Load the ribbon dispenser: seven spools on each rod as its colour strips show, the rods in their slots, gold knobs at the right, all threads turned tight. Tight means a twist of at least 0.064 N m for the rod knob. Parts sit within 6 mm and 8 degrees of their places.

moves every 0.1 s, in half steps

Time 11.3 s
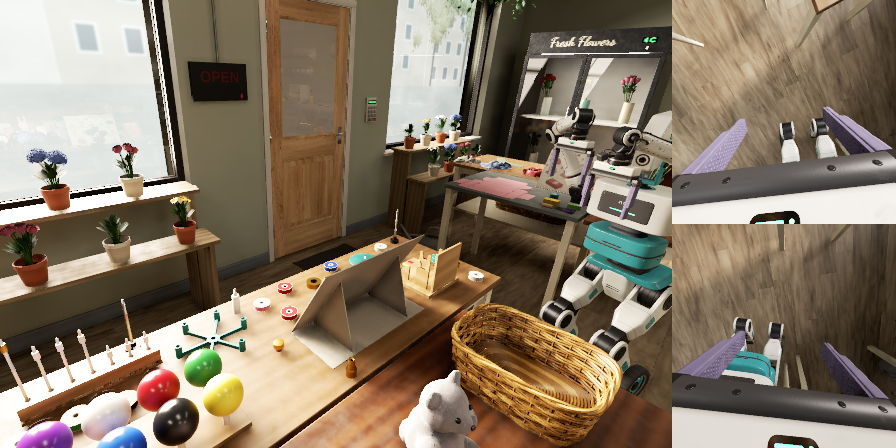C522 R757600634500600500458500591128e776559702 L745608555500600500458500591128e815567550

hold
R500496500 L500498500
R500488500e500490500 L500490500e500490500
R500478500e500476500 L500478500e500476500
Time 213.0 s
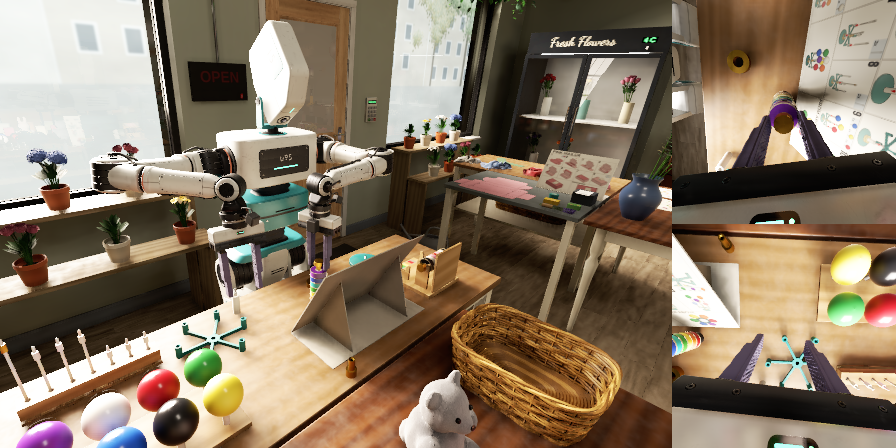C522 R446631449509599488419500442068e366561467 L492642503501600500585499447044e542569559

L500498500499464501500
L500498500499426501500
L500498500500402500500e497494497
L500500500500390500500
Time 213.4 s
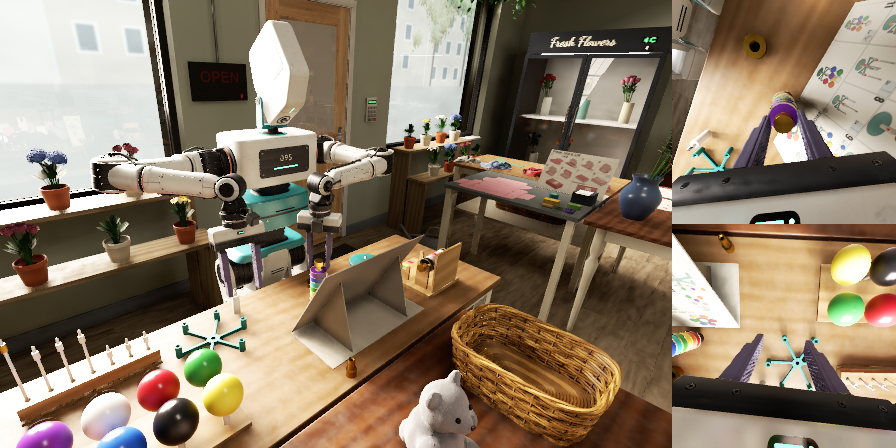C522 R446631449509599488419500442068e366561467 L492642503500600499600500491044e542569559

L500500500500384500500e497494497
L499500501501384501500
L500498500500384500500
L500500500500384500500e497494497
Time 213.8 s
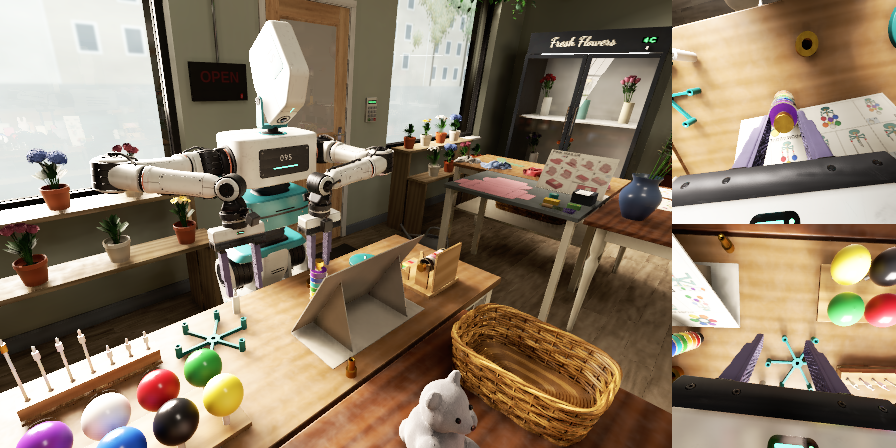C522 R446631449509599488419500442068e366561467 L492641503501600500570500571044e542569559

L500500500500384500500
L500500500500384500500
L500500500500384500500e499496499
L500500500500384500500
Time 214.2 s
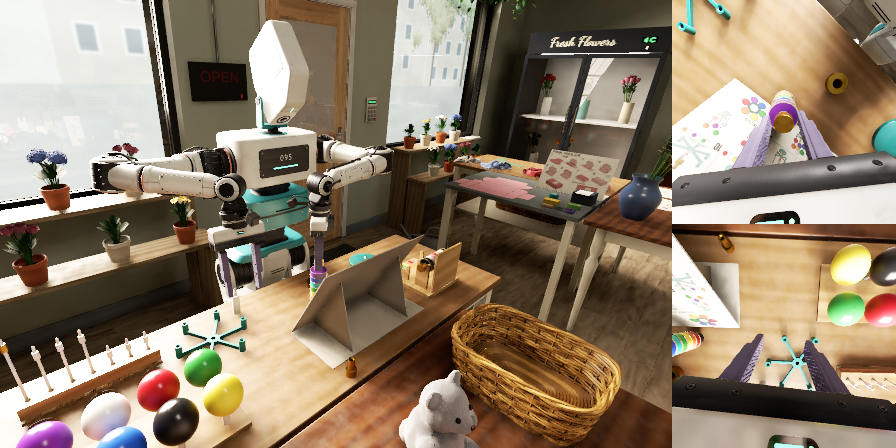C522 R446631449509599488419500442068e366561467 L492642503500600500490500599044e542568559

L500500500500384500500e499494499
L500500500500384500500
L500500500500384500500e499494499
L500500500500384500500
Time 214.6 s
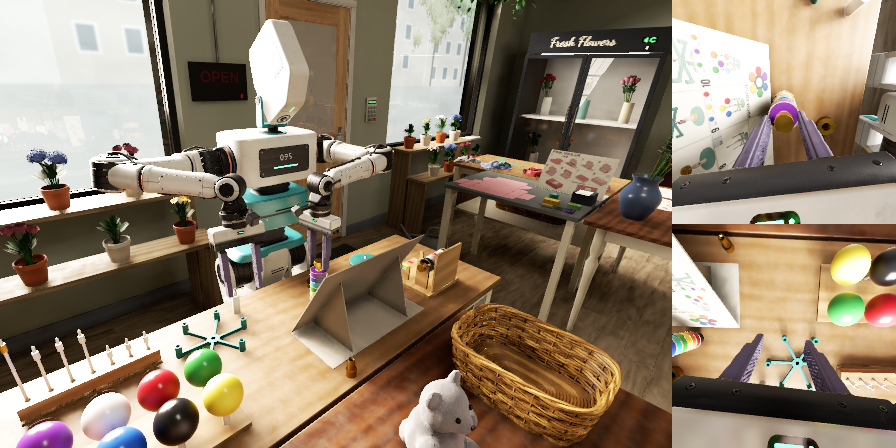C522 R446631449509599488419500442068e366561467 L492642503500600500417500556044e542567559

L500500500500384500500e499494499
Re500506500 L500500500500384500500
L500500500500384500500e500488503
L499500501499384501500
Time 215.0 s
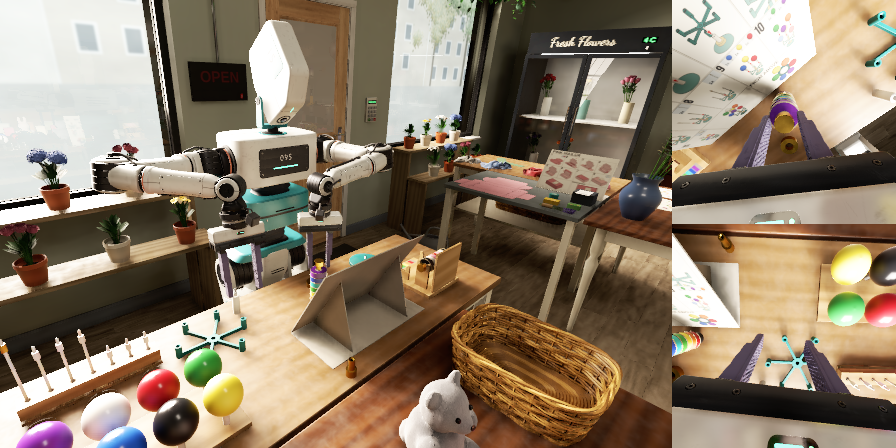C522 R446632449509599488419500442068e366562467 L492642503500600500404500471044e541565559

L499498499499386501500
L500500500501386501500
L500500500501384501500e497492497
L500500500500384500500
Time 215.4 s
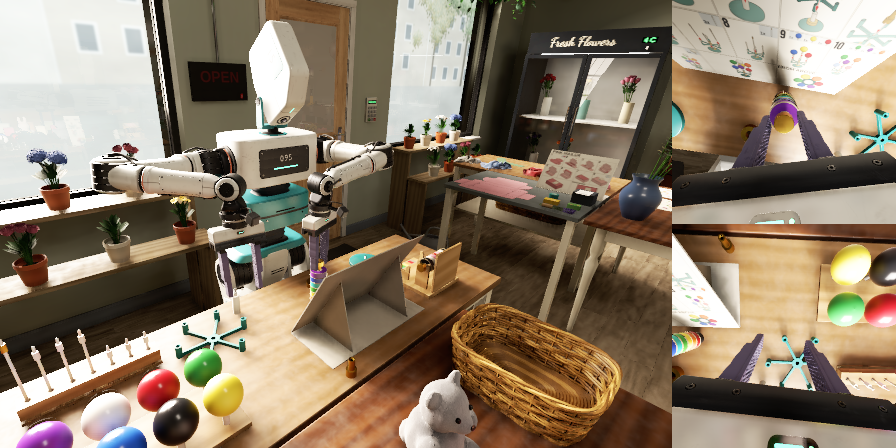C522 R446631449509599488419500442068e366561467 L492641503499600500461500408044e541564559

L500500500500384500500
L500500500500388500479e499488501
L500500500500410500500
L500500500500438500500
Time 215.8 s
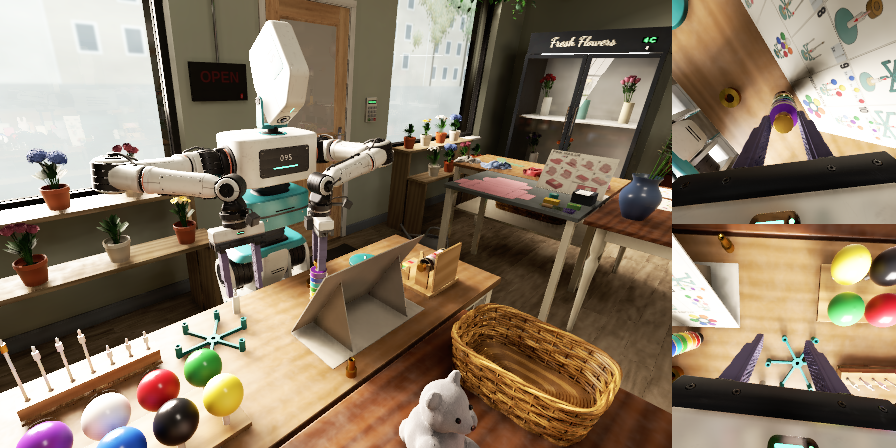C522 R446632449509599488419500442068e366562467 L492641503500600500539500408044e541562559

L500500500500468500500
hold
hold
hold
hold
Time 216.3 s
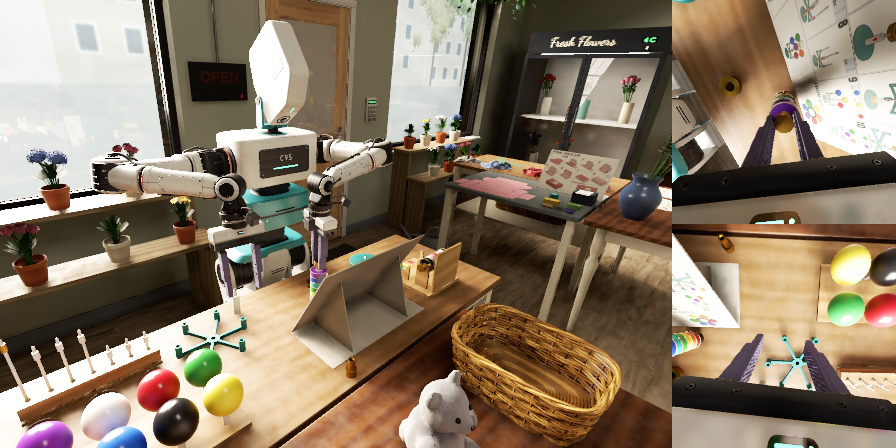C522 R446631449509599488419500442068e366562467 L492641503500600500551500414030e541562559

L500502500500536500500
L500504500500576500500
L500504500500598500500e503504503
L500504500500610500500
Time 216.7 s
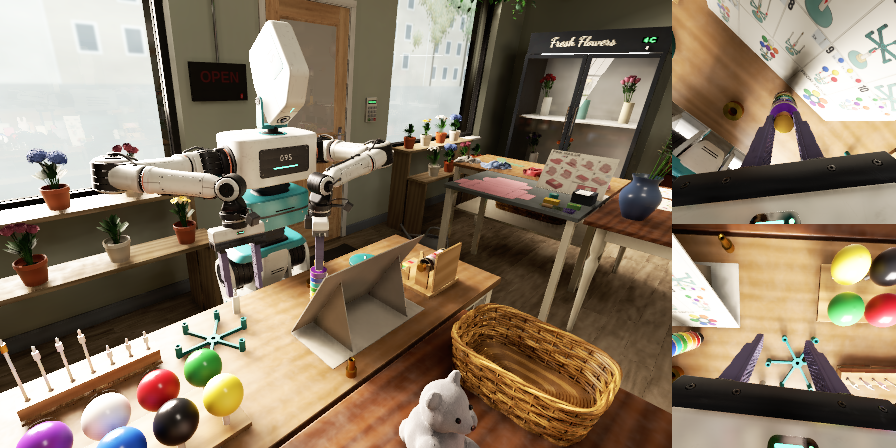C522 R446631449509599488419500442068e366562467 L492642503500600500496500400030e541563559

L500504500500616500500
L500504500500616500500
L500504500500616500500e503504503
L500504500500616500500
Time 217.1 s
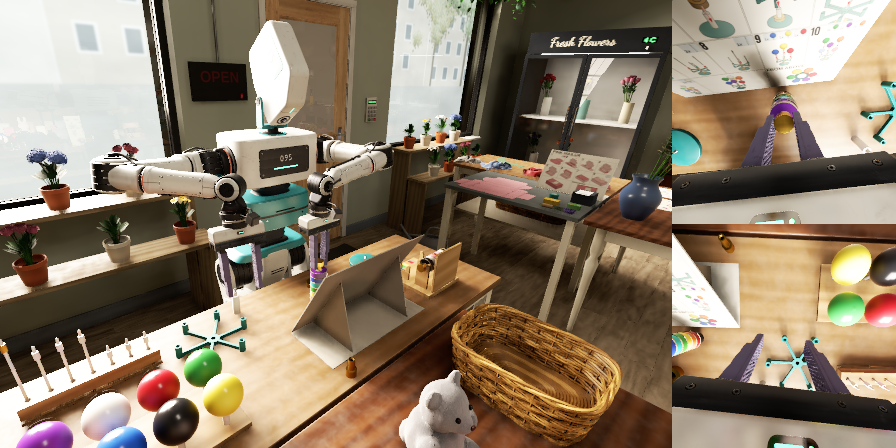C522 R446631449509599488419500442068e366562467 L492642503500600500421500439030e541564559

L500504500500618500500
L500504500500618500500e501506501
L500504500500616500500
L500504500500616500500
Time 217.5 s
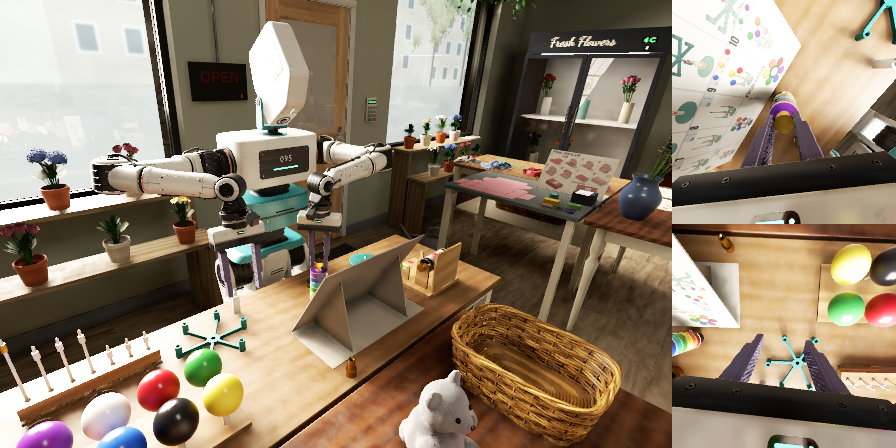C522 R446631449509599488419500442068e366562467 L492642503500600500403500522030e541566559

L500504500500616500500e501504501
L500504500500616500500
L500504500500618500500
L500504500500618500500e501506499
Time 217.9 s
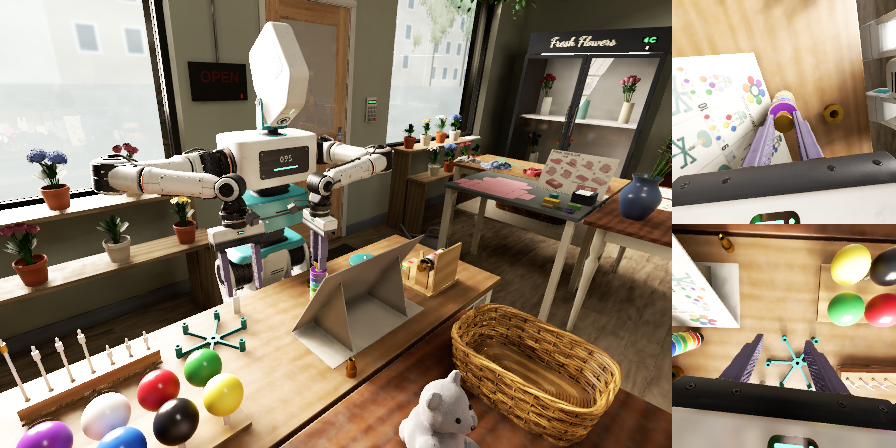C522 R446631449509599488419500442068e366562467 L492642503500600500455500589030e542567559

Re500490500 L500504500500616500500
L500504500500616500500
L500504500500616500500e500504500
L500504500500616500500
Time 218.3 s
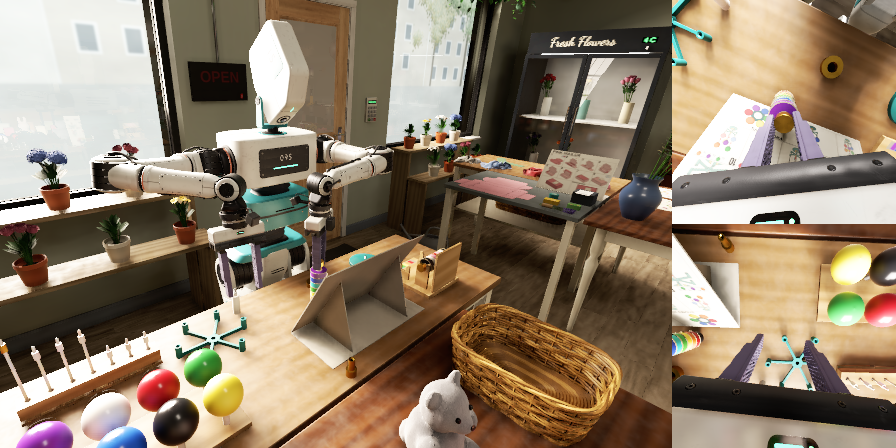C522 R446631449509599488419500442068e366561467 L492642503500600500541500591030e542568559

L500504500500616500500
L500504500500616500500e501504501
L500504500500616500500
L500504500500616500500
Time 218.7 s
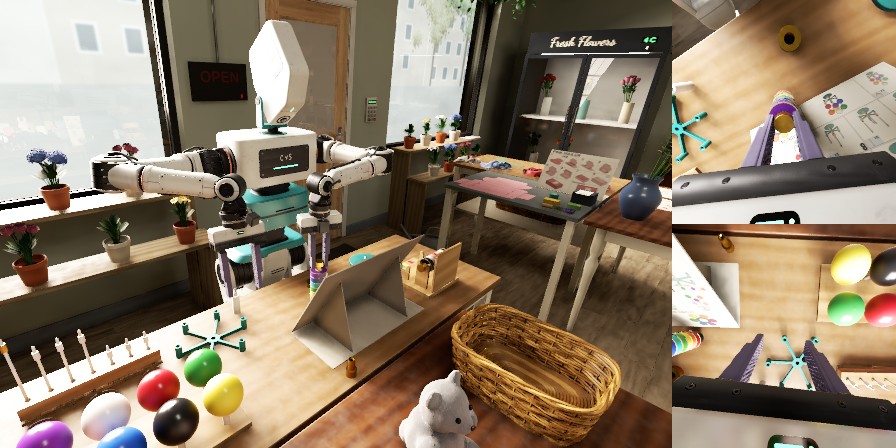C522 R446631449509599488419500442068e366561467 L492642503500600500596500527030e542569559

L500504500500616500500e501502501
L500504500500610500514
L500504500500588500500
L500504500500562500500
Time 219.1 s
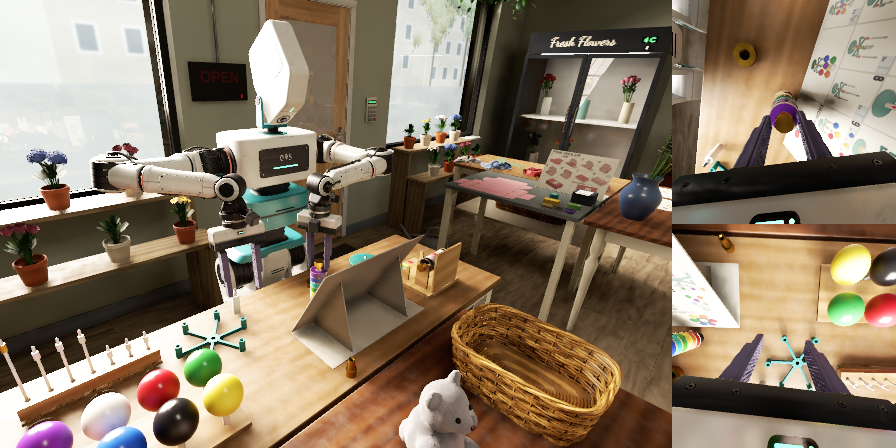C522 R446631449509599488419500442068e366561467 L492642503500600500589500455044e542569559

L500502500500532500500
L501500501500510500500
hold
hold
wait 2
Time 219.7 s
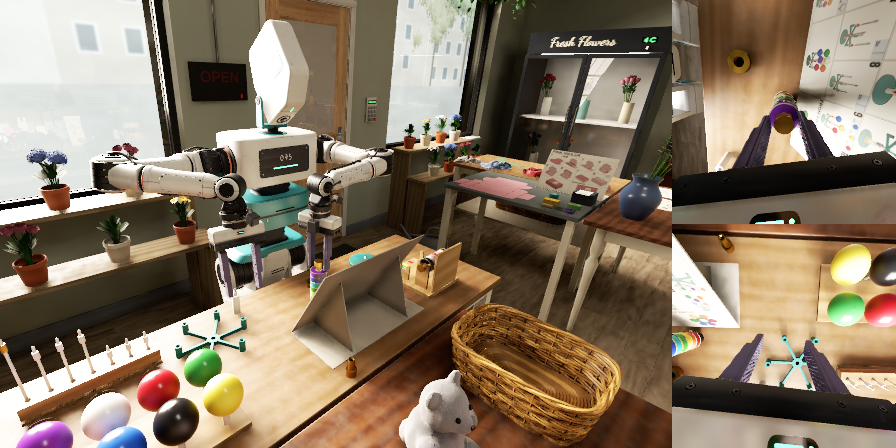C522 R446631449509599488419500442068e366561467 L492642503500600500585500447044e542570559

L500498500500462500500e499494499
L500498500500424500500
L499498499500402500500
L500498500500390500500e497496497
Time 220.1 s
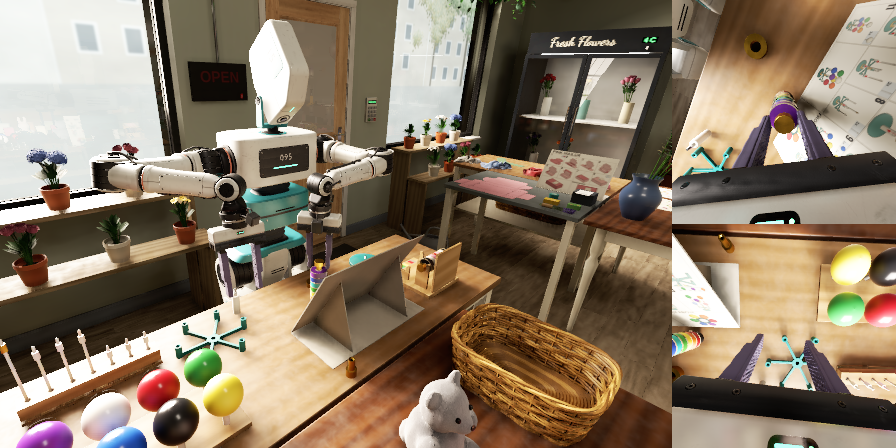C522 R446631449509599488419500442068e366561467 L492642503500600500600500492044e542569559

L500500500500386500500
L500500500500384500500e499494499
L500500500500384500500
L500500500500384500500
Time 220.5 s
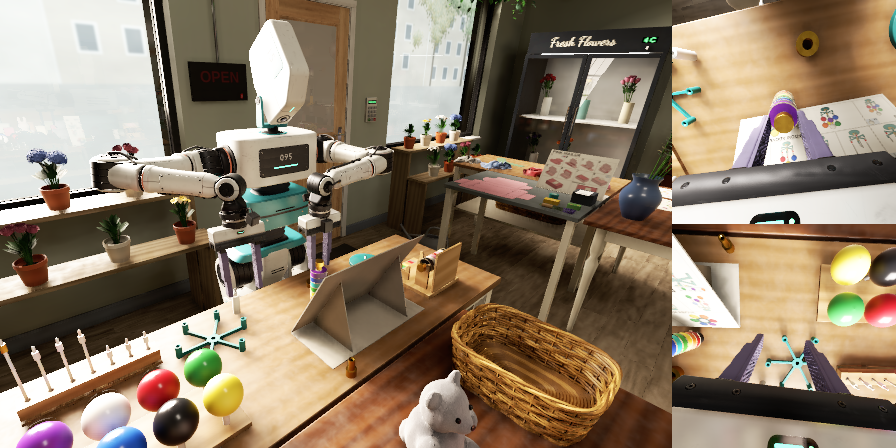C522 R446631449509599488419500442068e366561467 L492642503500600500570500572044e542568559

L500500500500384500500e499496499
L500500500500384500500
L499500501500384500500e497494497
L500500500500384500500
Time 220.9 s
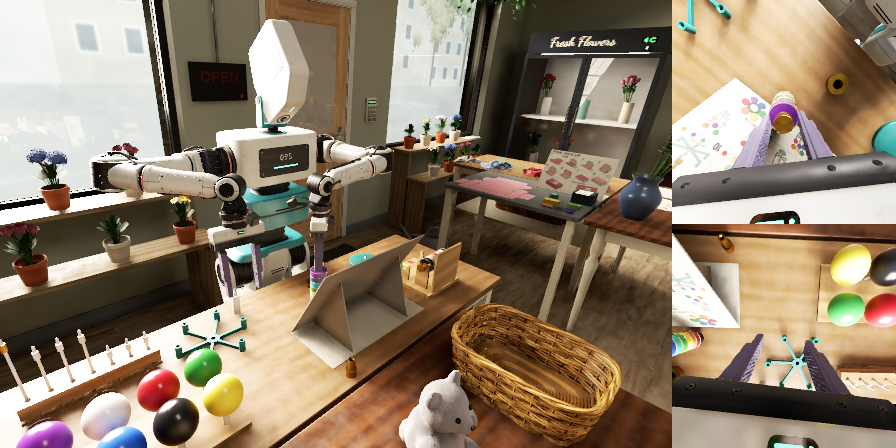C522 R446632449509599488419500442068e366561467 L492642503500600500489500599044e542568559

L500500500500384500500e497494497
L500500500500384500500
L500500500500386500500
L500500500500384500500e499494499
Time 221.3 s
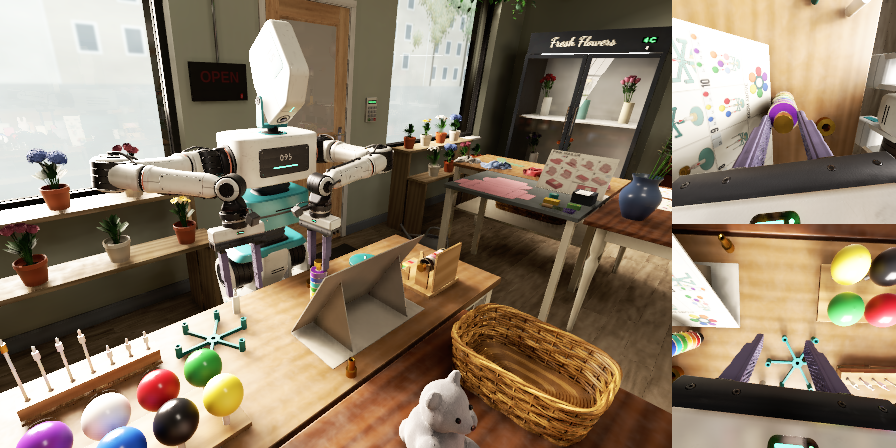C522 R446631449509599488419500442068e366561467 L492642503500600500417500555044e542567559

Re500504500 L500500500500384500500
L500500500500384500500e500488503
L500500500501384501500
L500498500500384500500
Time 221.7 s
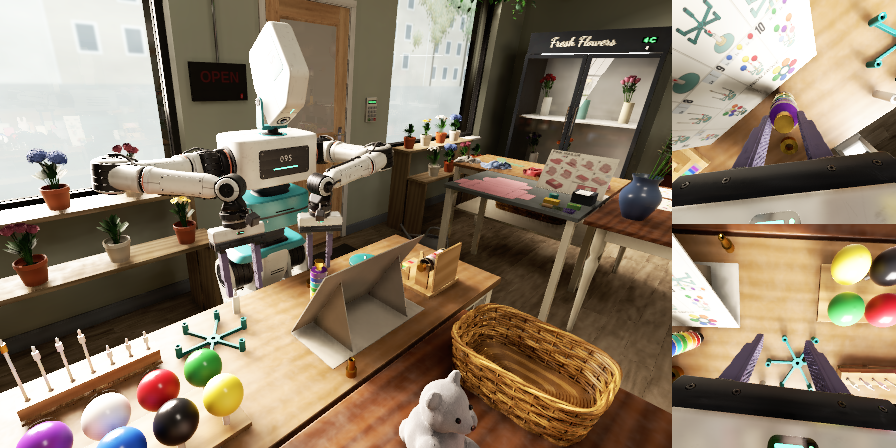C522 R446631449509599488419500442068e366562467 L492642503500600500404500471044e541565559

L499500501500384500500
L500500500499384501500e500492500
L500500500499384501500
L500500500500384500500e499486501
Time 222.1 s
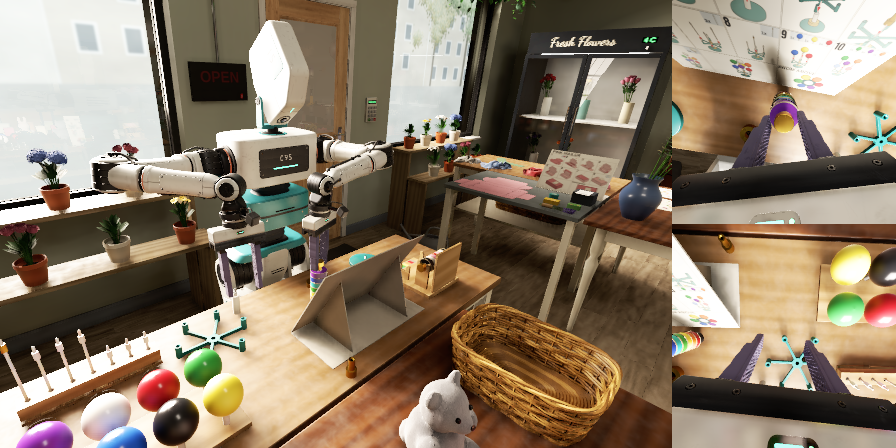C522 R446631449509599488419500442068e366561467 L492642503500600500462500408044e541564559

L500500500500384500500
L501498499500390500479
L500500500500412500500
L500500500500438500500
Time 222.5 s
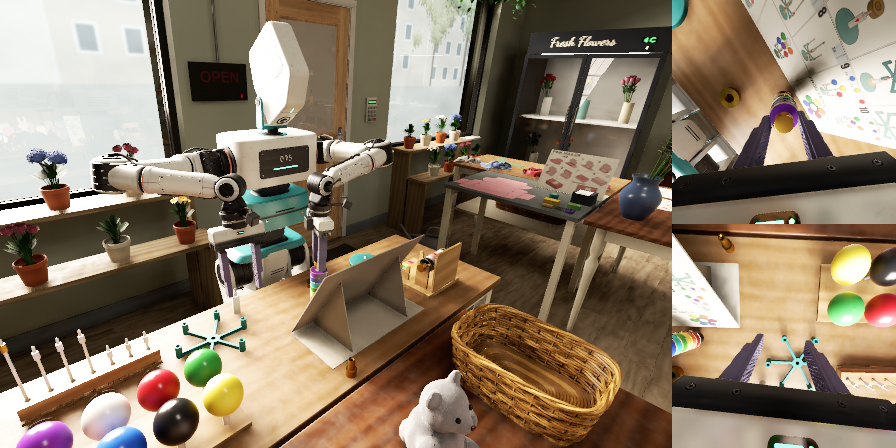C522 R446631449509599488419500442068e366562467 L492642503500600500539500408044e541562559

L500500500500468500500
L500500500
hold
hold
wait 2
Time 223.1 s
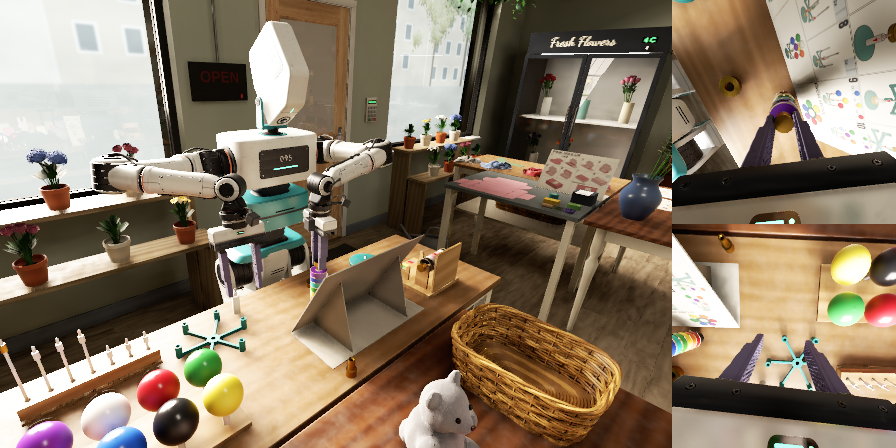C522 R446631449509599488419500442068e366562467 L492642503500600500552500414030e541562559

L500506500500534500500e503498503
L500510500500572500500
L500512500500594500500
L500512500500606500500
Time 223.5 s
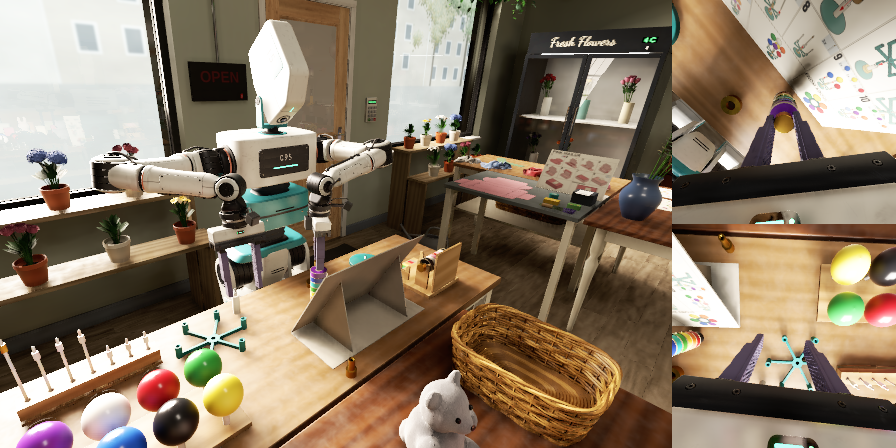C522 R446631449509599488419500442068e366561467 L492642503500600500510500400030e541563559

L500512500499610501500e503512500
L500512500500612500500e503506503
L500512500500612500500e503508503
L500512500500612500500
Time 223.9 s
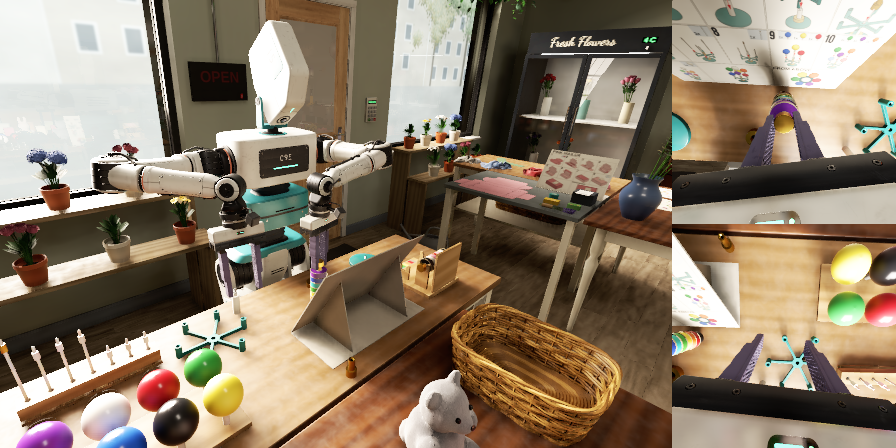C522 R446632450509599488419500442068e366562467 L492642503500600500433500426030e541564559

L500512500501612501500
L500512500501612501500
L499512501500612500500e503506503
L499512501500612500500e503504503
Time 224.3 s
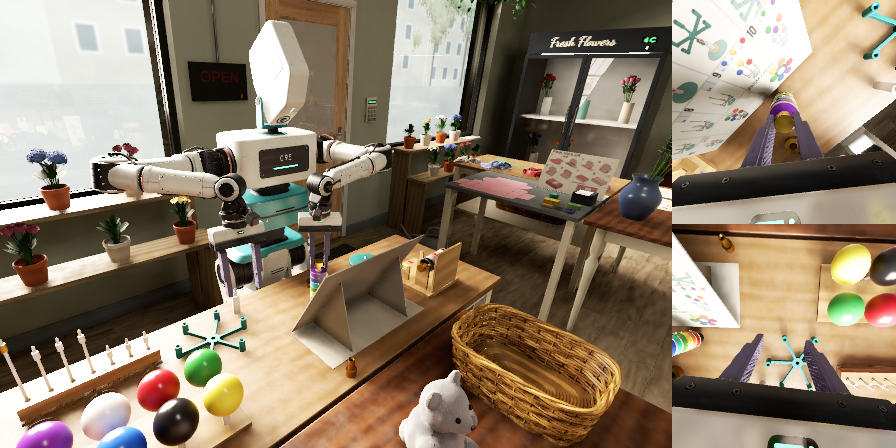C522 R446631449509599488419500442068e366561467 L492642503500600500400500501030e541565559

L500512500501612501500e501508501
L500512500501612501500
L500512500500612500500
L500514503500612500500
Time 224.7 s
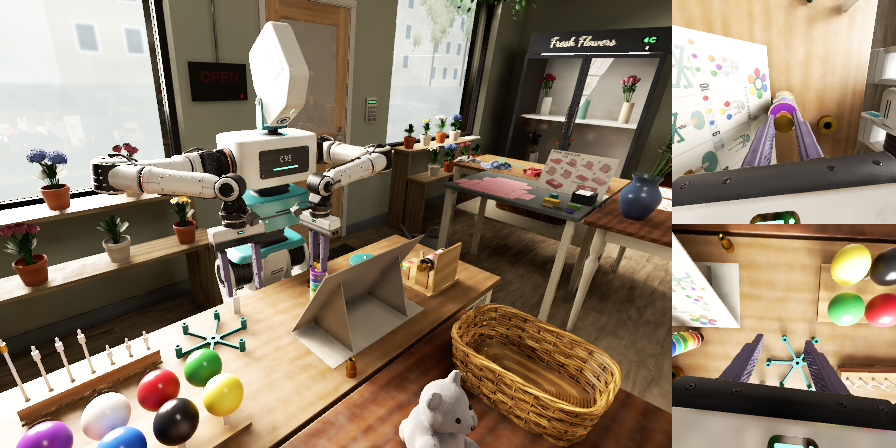C522 R446631449509599488419500442068e366562467 L492642503500600500434500575030e541567559

L500514503500612500500e501508499
Re501496499 L501514501501612499500e499502501
L503514500501612499500e499506499
L503514500501608499500e500510500
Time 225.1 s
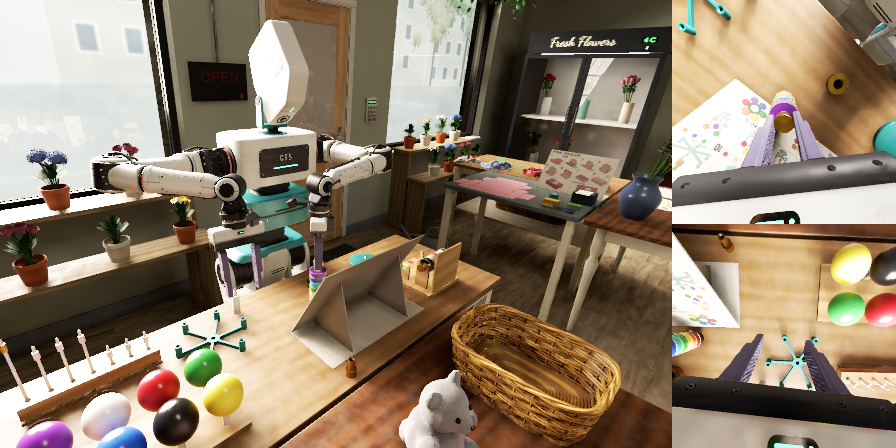C522 R446632450509599488419500442068e366562467 L492642503500600500501500600030e541567558

L501514501500586500500
L503514503500560500500
L503514503501532499500
hold
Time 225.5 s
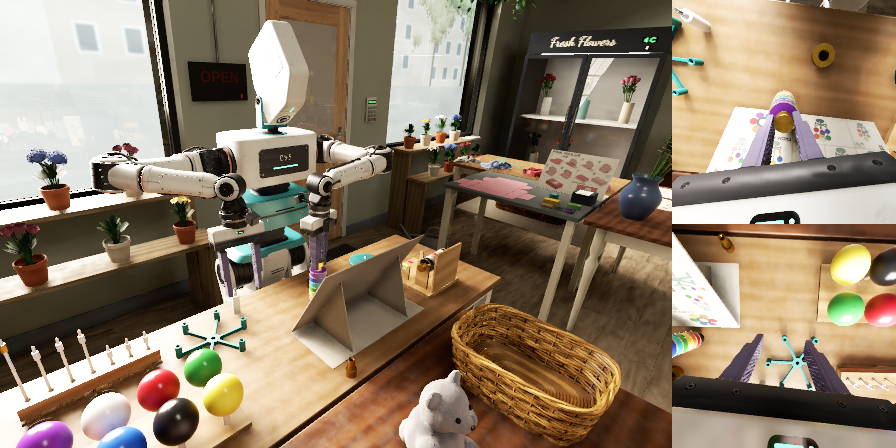C522 R446631449509599488419500442068e366561467 L492642503500600500555500583030e541568559

hold
L503508500500502500514
L503502500
L503500500
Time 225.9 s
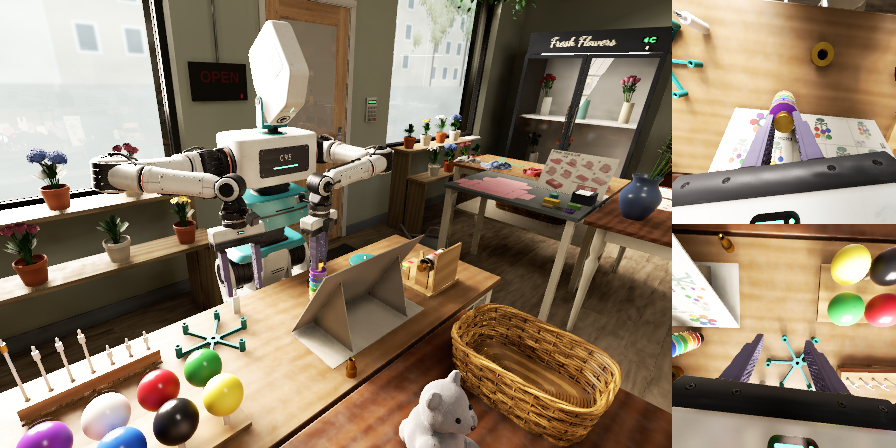C522 R446631449509599488419500442068e366561467 L492642503500600500556500583030e542568559

hold
L501500501
hold
hold
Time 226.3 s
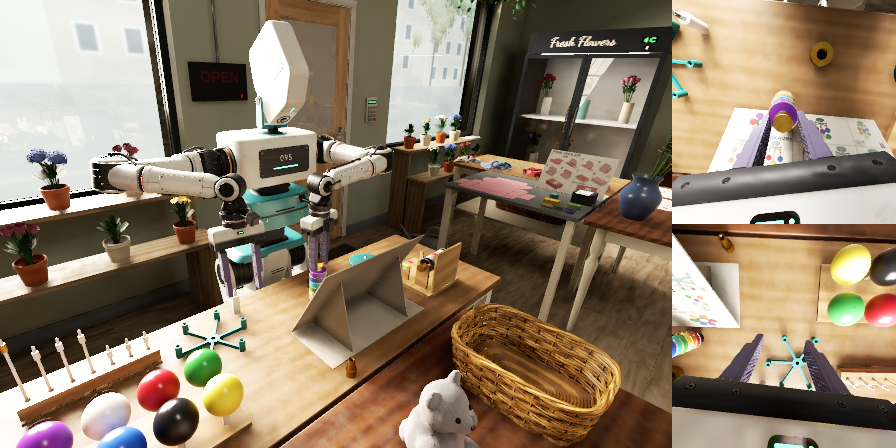C522 R446631449509599488419500442068e366561467 L492642503500600500556500583044e542568559

hold
L508482494499492507500
L518468489497482516500
L532480485492466530500
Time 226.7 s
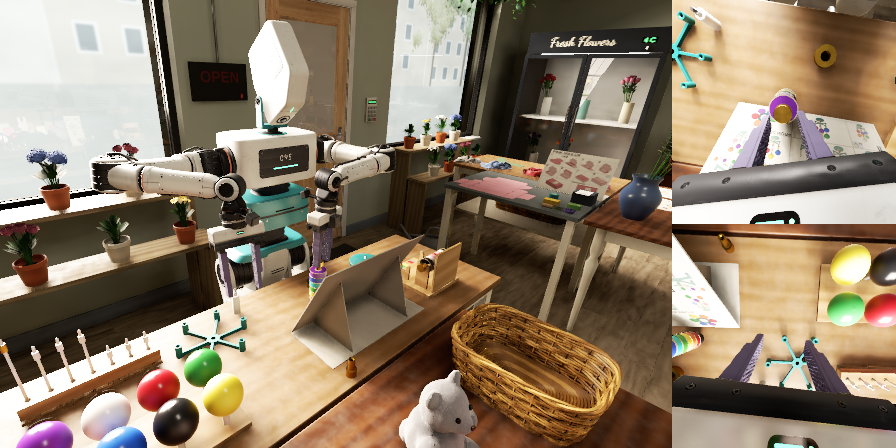C522 R446631449509599488419500442068e366561467 L495638501492600498548506588044e544567561

L543502488490452544540
L548512506489446552500e574556606
L544512526487446553500e570554626
L537512536487446550500
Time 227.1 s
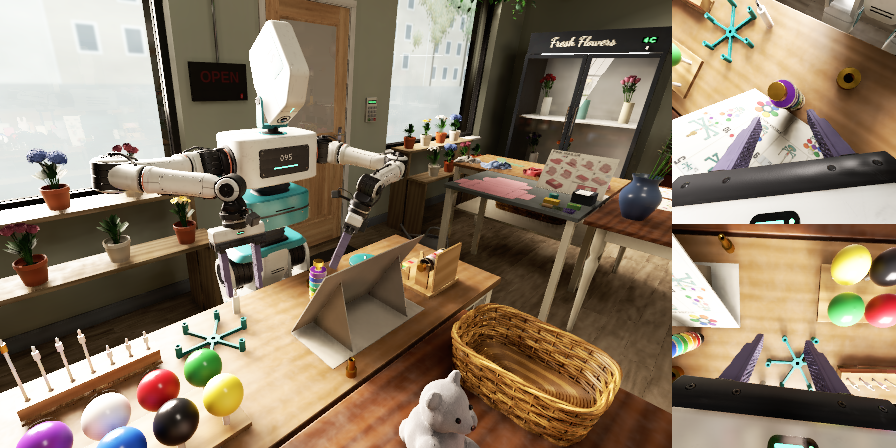C522 R446631449509599488419500442068e366561467 L505640504460589479503524597084e560578583

L531514538487446550500
L516520530489446552500
L501526523489446552500
L483534517489446552500
